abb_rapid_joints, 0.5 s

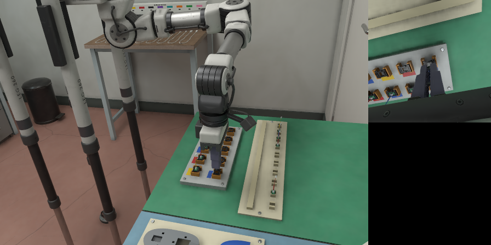R joints -14 94 99 109 89 81 85, 605 -306 855, 0 0 -100, 0 -100 0, 5. Torso joints 635. Base. Camera 752 -934 1346, -29 82 -50, 95 29 -8
MoveAbsJ [-13.6,94.2,98.6,108.7,89.0,80.5,85.3], vmax, fine, tool0;
g_MoveTo 4.9;
Set_torso [635.1];
Set_base [0.0,0.0,0.0];

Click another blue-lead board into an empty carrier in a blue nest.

MoveAbsJ [-13.3,93.1,100.1,108.2,90.4,79.4,85.3], vmax, fine, tool0;
g_MoveTo 0.0;
Set_base [-0.2,0.1,0.0];
